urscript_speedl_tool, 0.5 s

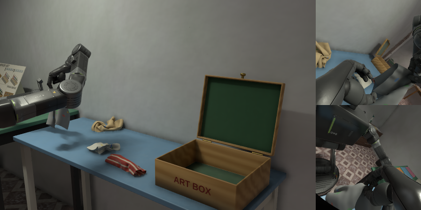R -499 327 1589, -13 99 -2, -99 -14 -9, 0, tips 18 47 121, 23 59 125, 6 56 124, -10 43 56, -22 42 51. L -518 420 1676, 32 14 -94, -95 0 -32, 34, tips 15 -23 124, 24 -71 125, 6 -72 126, -10 -40 66, -21 -39 59. Base. Camera 615, 0 25 97, 100 1 0

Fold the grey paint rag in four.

speedl(in_tool([0.011, -0.012, -0.001, -0.01, -0.01, 0.00]), a=5) # right
rq_move(255) # right
set_thumb([0.000, 0.000, 0.000]) # right
set_index([0.000, 0.000, 0.000]) # right
set_middle([0.000, 0.000, 0.000]) # right
set_ring([0.000, 0.000, 0.000]) # right
set_little([0.000, 0.000, 0.000]) # right
speedl(in_tool([0.002, -0.009, 0.013, 0.00, -0.01, 0.00]), a=5) # left
rq_move(166) # left
set_thumb([0.000, 0.000, 0.000]) # left
set_index([0.000, 0.000, 0.000]) # left
set_middle([0.000, 0.000, 0.000]) # left
set_ring([0.000, 0.000, 0.000]) # left
set_little([0.000, 0.000, 0.000]) # left
set_base([0.001, -0.131, -0.001])
